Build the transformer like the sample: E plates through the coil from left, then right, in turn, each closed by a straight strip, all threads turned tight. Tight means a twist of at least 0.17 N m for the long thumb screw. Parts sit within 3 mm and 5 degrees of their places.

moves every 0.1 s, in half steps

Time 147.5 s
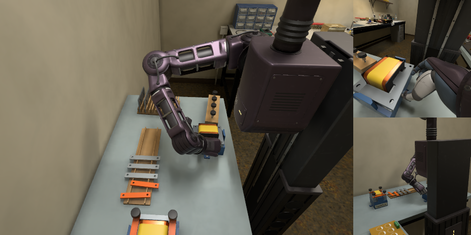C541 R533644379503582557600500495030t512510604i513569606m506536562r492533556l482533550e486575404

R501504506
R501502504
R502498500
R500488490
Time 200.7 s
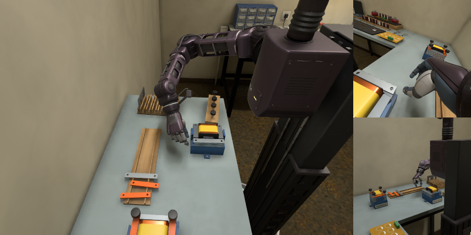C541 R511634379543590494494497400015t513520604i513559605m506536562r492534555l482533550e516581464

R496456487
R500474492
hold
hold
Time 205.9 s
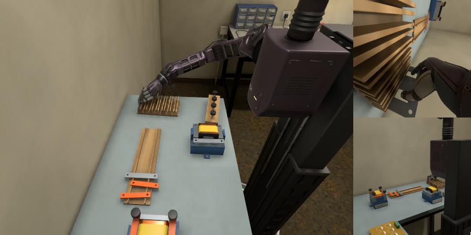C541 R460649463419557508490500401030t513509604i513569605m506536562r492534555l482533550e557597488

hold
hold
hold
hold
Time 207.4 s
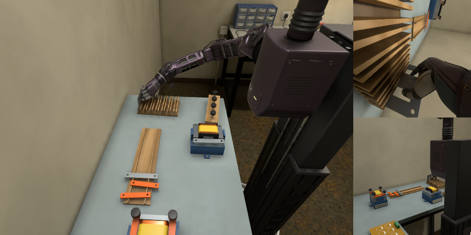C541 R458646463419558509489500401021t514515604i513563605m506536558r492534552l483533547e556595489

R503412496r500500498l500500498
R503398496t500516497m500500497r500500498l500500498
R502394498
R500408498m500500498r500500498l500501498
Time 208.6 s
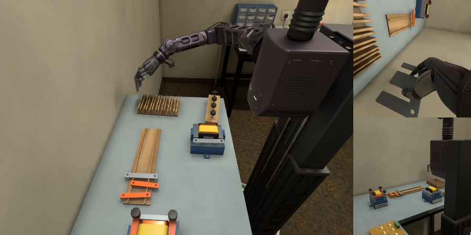C541 R459618463419558509490500401022t514515604i513562606m506537553r492535548l482535543e558578496

R501496494
hold
hold
hold
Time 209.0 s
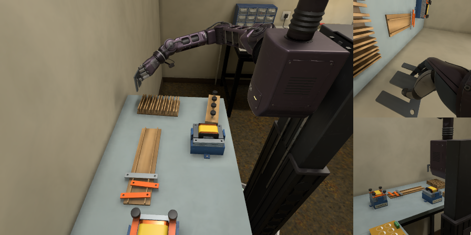C541 R458618463419558509490500401022t514515604i513562605m506537553r492535547l482535542e558578496

R518498481500490492500
R538498463500480480500
R561498440500466467500
R571496426502460460500
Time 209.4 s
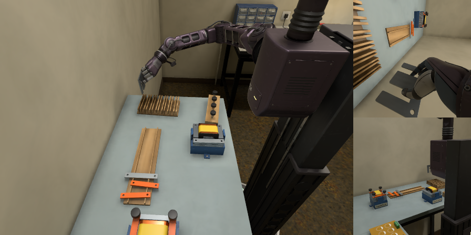C541 R465619456426567499502501400022t514515604i513562605m506537553r492535547l482535542e558577496

R579498418505454454500
R580500416509452453500
R580500412513450454500
R580500412517452456500
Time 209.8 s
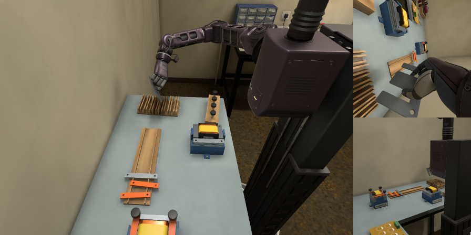C541 R481619440453587484533501406022t514515604i513562605m506537553r492535547l482535542e552576494

R580500412519452457500t499516497r499501500
R583502410523452458500e424494463
R581502408526452460500e417480457
R581502408530452463500e408464447
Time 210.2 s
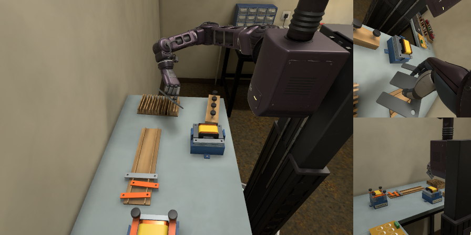C541 R498620423483598488562500421022t512515604i512562605m506537553r491536547l482535542e538576487

R581502408533452466500e401458432
R583502408535452468500e395450412
R585502407538452471500e392446387
R585504409540452475500e397446362
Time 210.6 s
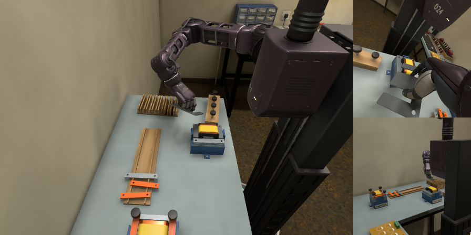C541 R514622406506599510584500445022t512515604i512562605m506537553r491536547l482535542e517567470

R585504407541452477500
R587504407542454482500
R585506411542454486500
R579506418539458489500
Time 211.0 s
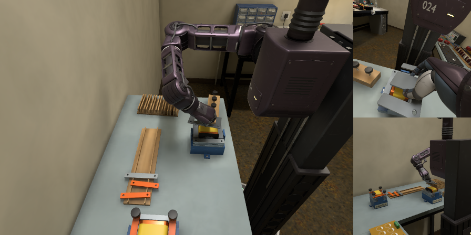C541 R529622391511592537596500471022t511515604i512562605m506537553r491536547l482535542e502562436

R566504431532466494500e495458326
R551502449523476496500e508468367
R528500473513486498500t503516497
hold
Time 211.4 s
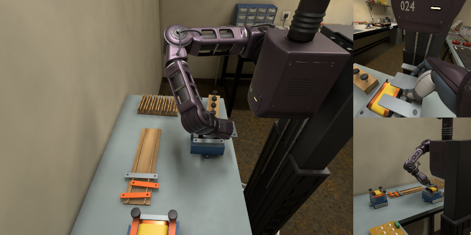C541 R540623380504582557600500493022t511515604i512562605m506537553r491536547l482535542e502557409

hold
hold
hold
B502504500
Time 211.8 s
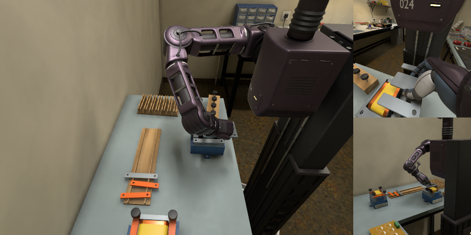C541 R541623380504582558600499494022t511515604i512562605m506537553r491536547l482535542e502557409

B507515500
B514529501
B519538501
B519536501
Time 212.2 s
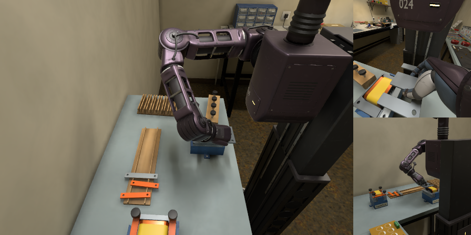C541 R536623370504582557600500494022t512515604i512562605m506537553r491536547l482535542e497557399

B513525500
hold
hold
Rt503517497i502485497
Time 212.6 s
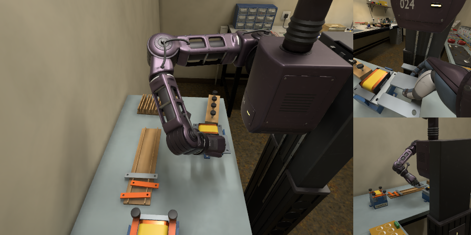C541 R531623363504582558600499494022t512515604i512562605m506537553r491536547l482535542e493557393

hold
hold
hold
hold
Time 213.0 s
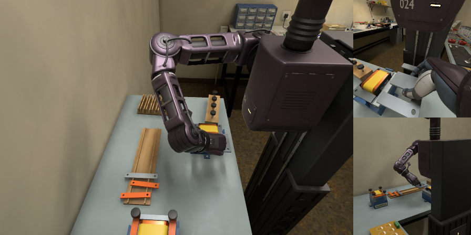C541 R532623364504582558600499494022t512515605i512563606m506537553r491536547l482535542e493557393

hold
R505522507e497526505
R507548514
R507564526e497562526
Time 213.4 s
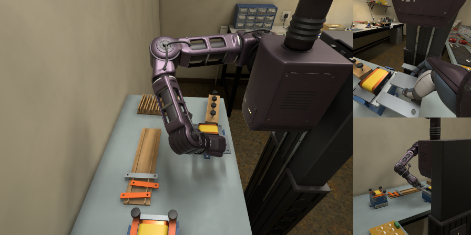C541 R532628365504582558600499494022t513515605i512563606m506537553r491536547l482535542e493562394

R505562536498500502500e499562538
R504550540e500552543
R505536536e501534535
R504520521e502522523
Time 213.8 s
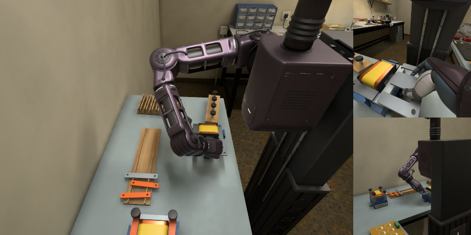C541 R533638372503582557600500494022t513515605i512563606m506537553r491536547l482535542e493572401

Re500506508
hold
hold
hold
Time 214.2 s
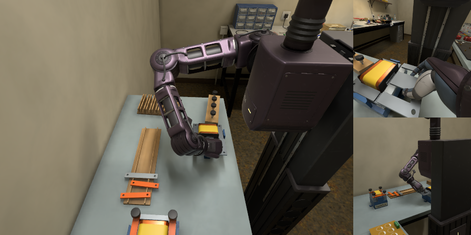C541 R533639373503582557600500494022t513515605i512563606m506537553r491536547l482535542e493573402

hold
hold
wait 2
R502498500
hold
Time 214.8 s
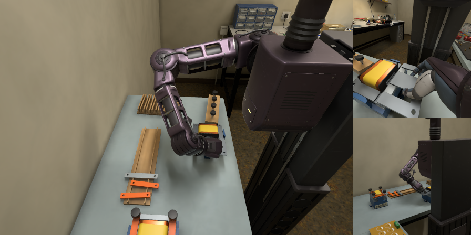C541 R533639373503582557600500494022t513515605i512563606m506537553r491536547l482535542e493573402

hold
hold
R501504504502500500500
R502506511
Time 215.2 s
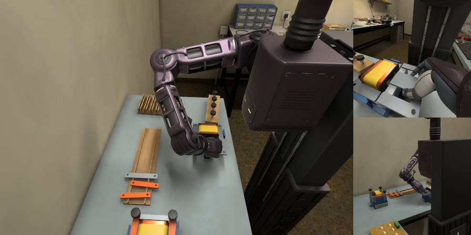C541 R533640374503582557600500494022t513515605i512563606m506537553r491536547l482535542e493573403

R502506509
hold
hold
hold
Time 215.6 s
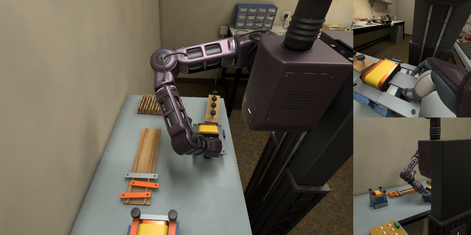C541 R533640375503582557600500494022t513515605i512563606m506537553r491536547l482535542e493573403

hold
hold
hold
R502498500500500502500
hold
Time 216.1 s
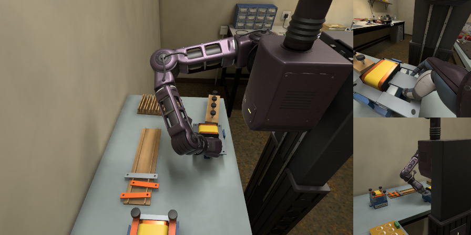C541 R533640375503582557600500494022t513515605i512563606m506537553r491536547l482535542e493573404

R501498506
R502498513e497484504
R502498519e496480507
R504498521t501512498i501488498e496478507
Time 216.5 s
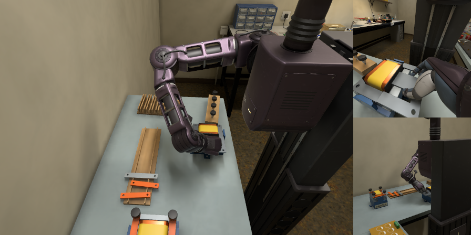C541 R533640378502582557600501494022t513515605i512563606m506537553r491536547l482535542e492571404

R503498517t500504499i500496499
Rt500499500i500501500
Rt500497500i500503500
Rt501495500i501505500
